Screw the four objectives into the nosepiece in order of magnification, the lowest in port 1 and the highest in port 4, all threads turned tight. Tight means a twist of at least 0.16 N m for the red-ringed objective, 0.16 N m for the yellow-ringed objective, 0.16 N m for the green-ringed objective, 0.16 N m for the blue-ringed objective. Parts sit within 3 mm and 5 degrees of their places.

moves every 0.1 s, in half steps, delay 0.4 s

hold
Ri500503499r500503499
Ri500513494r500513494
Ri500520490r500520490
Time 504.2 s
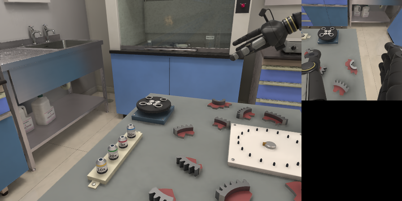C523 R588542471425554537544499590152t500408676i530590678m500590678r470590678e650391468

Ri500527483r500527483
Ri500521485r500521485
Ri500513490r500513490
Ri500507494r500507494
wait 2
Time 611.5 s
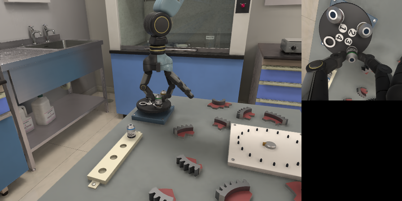C523 R505580450500600500600500500021t500477675i530626656m500522677r470626655e570416464

R502504499500586500500e475486480
R502502499499594498500
R502502499499596498500
R502502499500598500500
R502502499502600499500
R500502500502604499500
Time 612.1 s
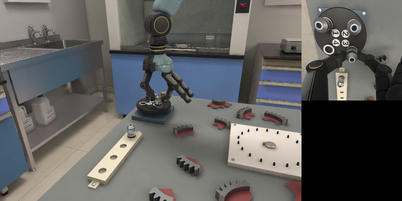C523 R505580450500600500591500457021t500477675i530626656m500522677r470626655e566413461

R500502500500608500500
R502500499500610500500
R502500499500612500500
R500502500501612497500
R500500500501612497500
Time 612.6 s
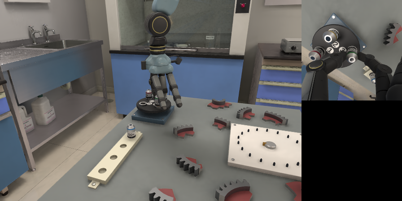C523 R505580450500600500516500401021t500477675i530626656m500522677r470626655e555407450

R500500500502610499500
R500502500502610499500
R500500500502610499500
R500500500500610500500
R500500500500610500500
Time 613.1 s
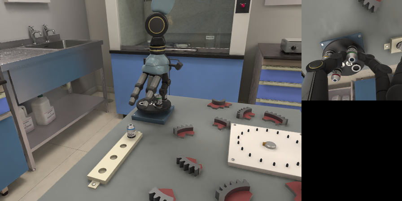C523 R505580450500600500425500434021t500477675i530626656m500522677r470626655e546404439

R500500500502610499500
R500500500502610499500
R500500500502610499500
R500500500500612500500
R498500501502610499500
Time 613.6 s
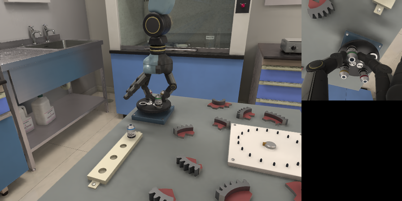C523 R504580449499600499401500517021t500477675i530626656m500522677r470626655e540403432

R498500501502610499500
R500500500502610499500
R500500500501610502500
R501500502503610501500
R501500502502610499500
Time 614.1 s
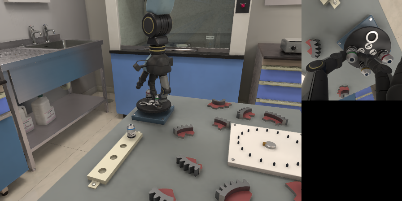C523 R504580449500600500461500592021t500477675i530626656m500522677r470626655e533403421

R500500500502610499500
R500500500503610501500
R501500502503608501500
R501500502502604499500
R501500502500590500500
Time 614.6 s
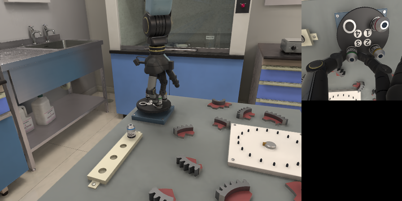C523 R504580449500600500556500583021t500477675i530626656m500521677r470626655e526405410

R501500502502572499500
R501500502502542499500
hold
hold
R501500502500498500500
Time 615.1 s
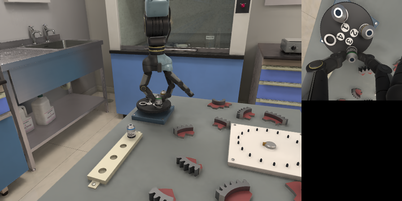C523 R504581449500600500600500504021t500477675i530626656m500522677r470626655e519410397

Rt500521492m500466484
R500500500500496500500t500507498m500487496
R500498500500492500500t500499500m500500501
R500496500500490500500m500500499
R500496500500488500500m500500499
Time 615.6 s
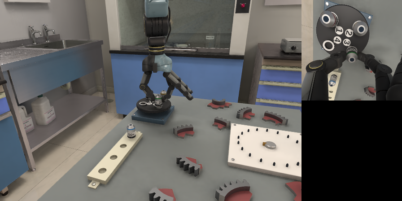C523 R504581449500600500599500485021t500477675i530626656m500522677r470626655e518411394

R500496500500480500500t500500499m500500499
R502496499500468500500t500497500m500501500
R503496501500440500500t500496500m500503500
R500496500497412499500t500496500
R500498500497394499500
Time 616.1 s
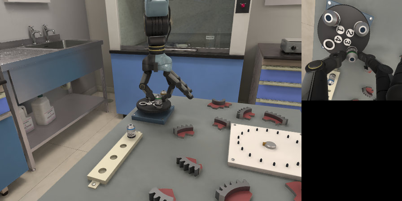C523 R504580449500600500600500492027t500475676i530626656m500525678r470626655e518410395

R500498500497390499500i500499500r500499501
R500498500498390501500
R500498500498390501500
R502500499499390498500i500505496r500499501
R500500500499390498500i500505496
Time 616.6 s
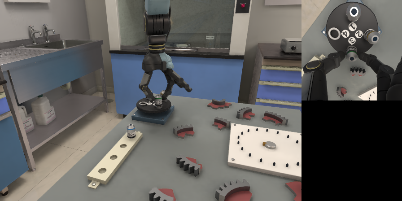C523 R504579449500600500582500557034t500470675i530625656m500528678r470626655e524405406

R500500500498390501500
R500500500498392501500i500502498
R503500501497392499500
R500500500497390499500
R500500500498390501500
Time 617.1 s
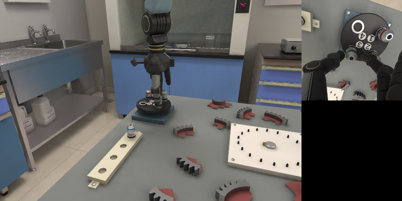C523 R504579449500600500496500600034t500470675i530624658m500528678r470625657e531402417

R502500499498392501500
R503500501500392500500
R502500499500390500500
R499500498500390500500
R500500500497390499500
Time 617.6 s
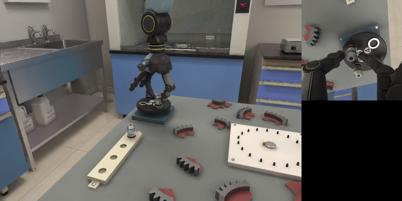C523 R504579449500600500415500552034t500470675i530625657m500528678r470625657e538402428

R500500500497392499500
R501500502500392500500
R502500499500390500500
R502498499498390501500
R500500500498390501500
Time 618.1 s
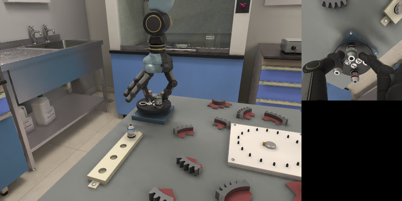C523 R504579449500600500410500457034t500470675i530625657m500528678r470625657e545403437

R501500502498392501500
R499502498500392500500
R499500498500394500500
R500500500498398501500
R503502501498400501500
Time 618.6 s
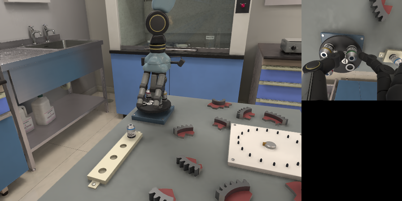C523 R505579450500600500487500401034t500470675i530625657m500528678r470625657e555405448

R503506501499402503500
R499504498501402502500
R499504498500408500500
R500504500500418500500e528526528
R501504502500436500500
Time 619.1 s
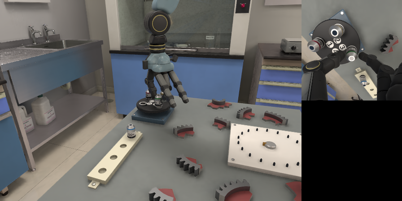C523 R505579450500600500572500430034t500470675i530625657m500528678r470625657e564411459

R499502498498458501500
R499500498500478500500
hold
hold
Rt500505500m500496500
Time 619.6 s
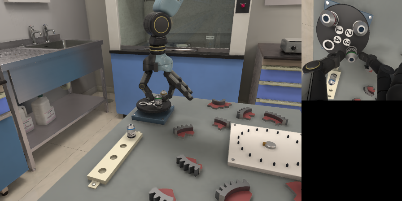C523 R505580450500600500600500490034t500470675i530625657m500528678r470625657e570416464

Rt500509500m500492498
Rt500509499m500492498
Rt500509499m500492498
Rt500509499m500492498
hold
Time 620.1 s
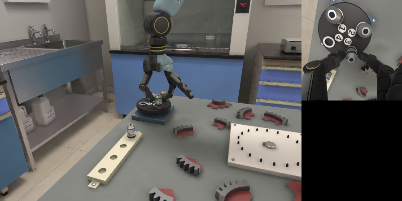C523 R505580450500600500600500500030t500472675i530625657m500526678r470625657e570416464

Rm500492497
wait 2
R504502499500526500500
R504502499500556500500
R502500499500580500500
R504500499499590498500e476484477
R504500499499594498500
R504500499499596498500
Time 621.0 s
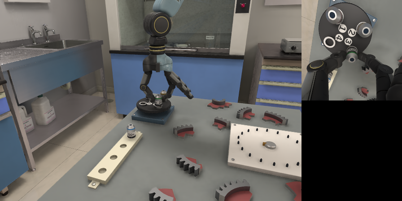C523 R505580450500600500600500494024t500476677i530625657m500523677r470625657e570416464

R504502499500598500500
R504500499499602498500
R504500499499604498500
R502500499501608497500
R501500497502610499500
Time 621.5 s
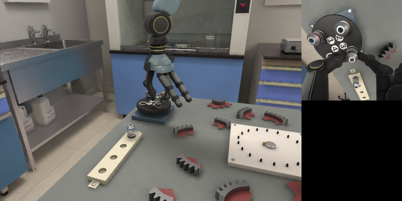C523 R505580450500600500560500420024t500476677i530625657m500523677r470625657e561410455

R501500497502614499500
R501500497500616500500
R501500497500618500500
R501500497500616500500
R499500498500616500500
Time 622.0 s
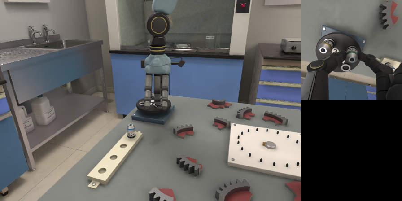C523 R505580450500600500470500405024t500476677i530625657m500523677r470625657e550405444

R499500498500616500500
R499500498500618500500
R499500498502616499500
R499500498502616499500
R498500501500616500500
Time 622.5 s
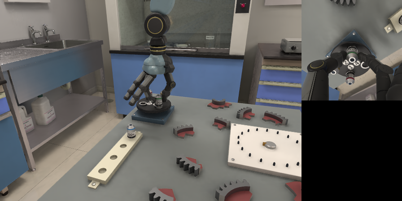C523 R505580449500600500402500478024t500477677i530625657m500524677r470625657e542403433

R498500501500616500500
R500500500502616499500
R500500500502616499500e475502462
R500500500503616501500
R501500502503614501500
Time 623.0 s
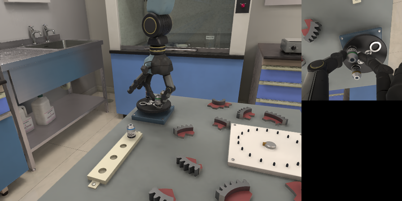C523 R504580449500600499432500574024t500477677i530625657m500524677r470625657e535403424

R501500502502614499500
R501500502502616499500
R501500502503616501500
R501500502503614501500
R503500501503610501500
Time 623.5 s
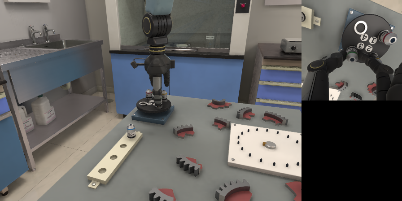C523 R504580448500600500529500596024t500476677i530625657m500524677r470625657e528405413

R503500501502598499500
R503498501500582500500
R503498501500552500500
R503500501500522500500
hold
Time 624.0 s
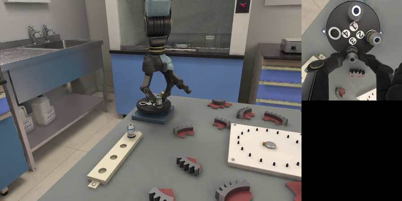C523 R504581448500600500594500534024t500476677i530625657m500524677r470625657e522408402

hold
R502498499502494499500t500505499m500495499
R502496499502492499500t500501500m500499500
R502496499500490500500t500499500m500501500
R502496499500488500500
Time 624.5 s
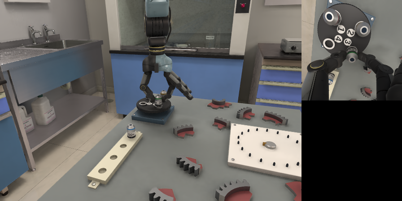C523 R504581449500600499600500493024t500476677i530625657m500524677r470625657e519410397

R502496499500480500500t500499499
R502496499499466498500m500501500
R500496500499436498500t500497499m500504500
R501498502497408499500t500494499m500505500
R502498499497394499500
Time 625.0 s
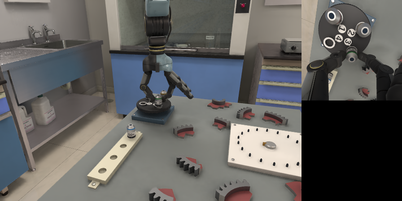C523 R504580449500600500600500500027t500474678i530625657m500525677r470625657e520409398

R501498502498392501500t500497500m500501501
R499498498498392501500t500500499
R500498500497392499500t500501500m500499501
R500500500499392498500m500499500
R500500500498392501500
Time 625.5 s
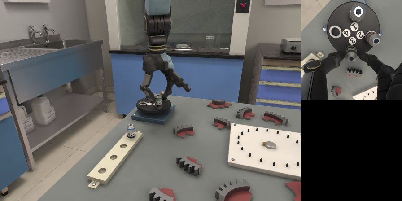C523 R504579449500600500582500557037t500469676i530625657m500529677r470625657e524406405

R501500497498392501500
R503498501498392501500
R500500500499392498500
R500500500499392498500
R500500500497392499500
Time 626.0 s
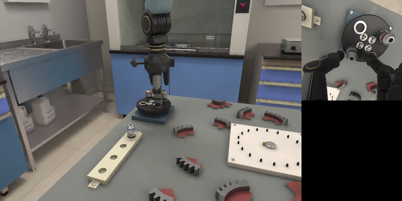C523 R504579449500600500489500599036t500469676i530625657m500529678r470625657e533402419

R501500502498392501500
R501500502498392501500
R501500497498392501500
R501500497500392500500
R502500499500394500500
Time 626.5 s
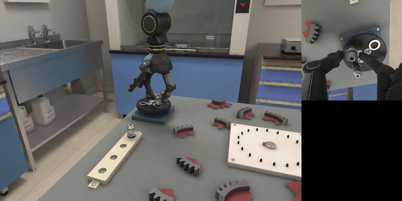C523 R504579449500600500416500554036t500469676i530625657m500529678r470625657e537402426

R501500502500394500500
R499500503498392501500
R500500500498392501500
R500500500500392500500
R502500499500392500500
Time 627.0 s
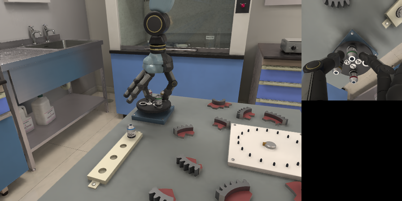C523 R505579449500600500412500453036t500469676i530625657m500529678r470625657e546402438

R500500500500392500500
R503500501500394500500
R500500500498396501500
R499502498498400501500
R500504500500402500500
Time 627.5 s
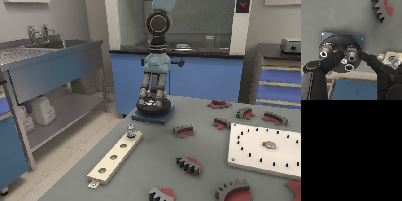C523 R505579449500600500481500402036t500469676i530625657m500529678r470625657e553405446

R500504500500404500500
R499504498500404500500
R499504498498410501500
R500504500499420503500
R500504500501438502500
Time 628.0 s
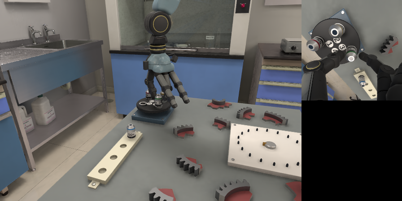C523 R505579450500600500573500432036t500469676i530625657m500529678r470625657e565412459

R502502499500460500500e513510512
R499500498500480500500
hold
hold
R500500500500500500500
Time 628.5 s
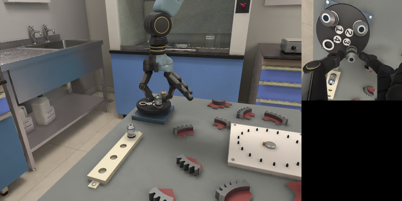C523 R505580450500600500600500495036t500469676i530625657m500529678r470625657e570416464

hold
hold
Rt500506501m500497501
Rt500510499m500492498
Rt500511498m500492498
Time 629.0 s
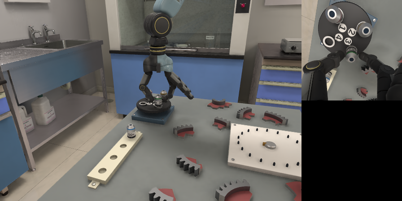C523 R505580450500600500600500501036t500469676i530625657m500529678r470625657e570417465

Rt500512497m500492498
Rt500512496m500492497
hold
hold
R504498499t500510497
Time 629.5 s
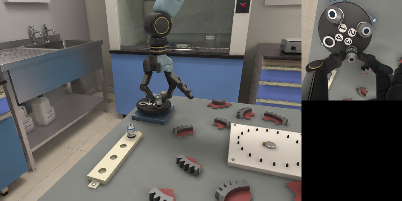C523 R505580450500600500600500500026t500475676i530625657m500524677r470625657e570417465

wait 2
R504498499500528500500
R504498499500558500500
R504498499499578498500e480484482
R504498499499588498500
R504498499499594498500
R504498499500596500500e469478469
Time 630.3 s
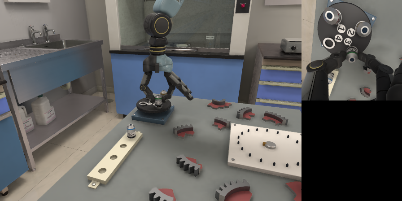C523 R504580450499600500598501482024t500476676i530625657m500524677r470625657e568415463

R504498499502598499500
R504498499501600497500
R504498499499604498500
R504498499500608500500
R503498497500610500500
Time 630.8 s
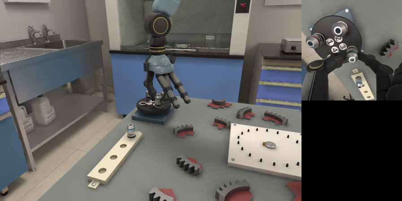C523 R504580450499600500554500416024t500476676i530625657m500523677r470625657e561410456

R503498497500612500500
R501498497499614498500
R501498497501616497500
R500498496502616499500
R499498496502616499500
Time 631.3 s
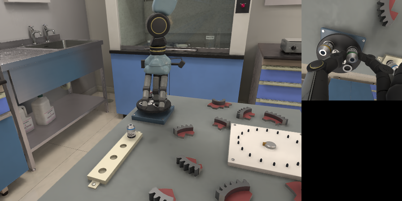C523 R505580450499600500463500407024t500477676i530625657m500524677r470625657e551406445

R499498498500616500500
R499498498500618500500
R499498498503616501500
R497498499502616499500
R497498499502614499500
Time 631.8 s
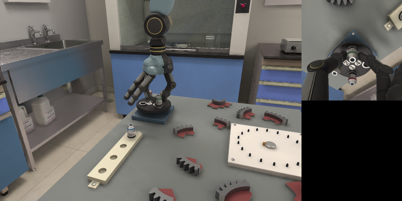C523 R505581449500600500403500474024t500477676i530625657m500524677r470625657e544404436

R498498501500614500500
R498498501503614501500
R498498501503616501500
R499498503503614501500
R499498503500614500500
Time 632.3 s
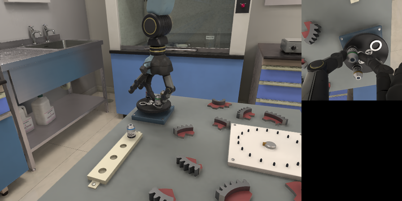C523 R505581449500600499436501577024t500477676i530625657m500524677r470625657e535403425

R501498502502614499500
R501498502502614499500e475506456
R501498504503614501500
R503498503503616501500
R503498503502614499500
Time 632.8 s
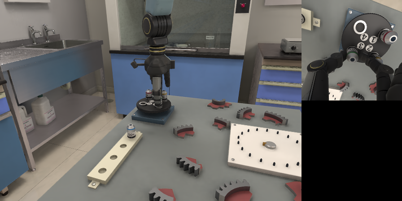C523 R504581448500600499533501594024t500477676i530625657m500524677r470625657e528405414

R503498501502600499500
R503498501502580499500
R504498500500548500500
R504498500500520500500
hold
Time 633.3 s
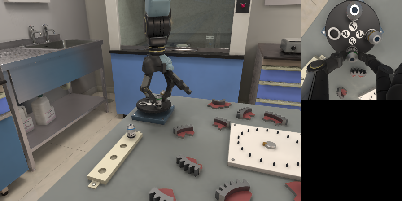C523 R504581448500600500597500523024t500477676i530625657m500524677r470625657e522408402

hold
R504496500500494500500t500508498m500493498
R504496500500490500500t500503499m500497499
R504494500500490500500t500500499m500501500
R504494500500488500500t500500499
